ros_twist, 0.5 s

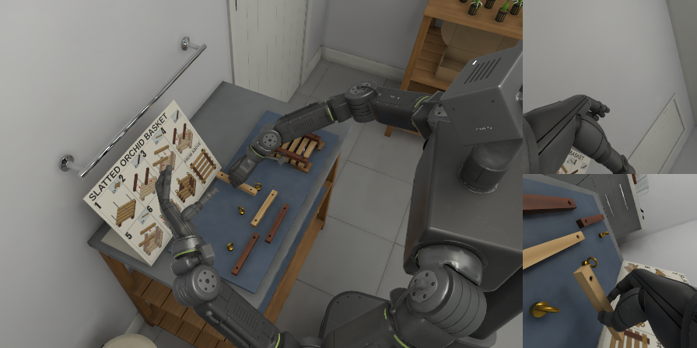R 610 -203 70, 44 -8 -90, 22 98 2, 6, tips 13 26 104, 13 51 105, 6 37 57, -8 33 52, -17 33 46. L 568 117 510, -7 -99 15, -95 2 -30, 81, tips 13 10 103, 18 -89 104, 3 -89 105, -11 -90 102, -24 -88 86. Base. Camera 280 551 1195, 19 -57 -80, -95 -30 0

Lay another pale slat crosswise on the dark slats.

right_twist: {linear: {x: -0.133, y: -0.157, z: 0.078}, angular: {x: 0.00, y: 0.00, z: -1.05}}
right_gripper: {position: 0.000}
right_thumb: {thumb_x: 0.000, thumb_y: 0.000, thumb_z: 0.000}
right_index: {index_x: 0.000, index_y: 0.000, index_z: 0.000}
right_middle: {middle_x: 0.000, middle_y: 0.000, middle_z: -0.006}
right_ring: {ring_x: 0.000, ring_y: 0.000, ring_z: -0.004}
right_little: {little_x: -0.001, little_y: 0.000, little_z: -0.004}
left_twist: {linear: {x: -0.001, y: -0.001, z: 0.000}, angular: {x: 0.00, y: 0.00, z: 0.00}}
left_gripper: {position: 0.081}
left_thumb: {thumb_x: 0.000, thumb_y: 0.000, thumb_z: 0.000}
left_index: {index_x: 0.000, index_y: 0.000, index_z: 0.000}
left_middle: {middle_x: 0.000, middle_y: 0.000, middle_z: 0.000}
left_ring: {ring_x: 0.000, ring_y: 0.000, ring_z: 0.000}
left_little: {little_x: 0.000, little_y: 0.000, little_z: 0.000}
cmd_vel: {linear: {x: 0.000, y: 0.000}, angular: {z: 0.000}}
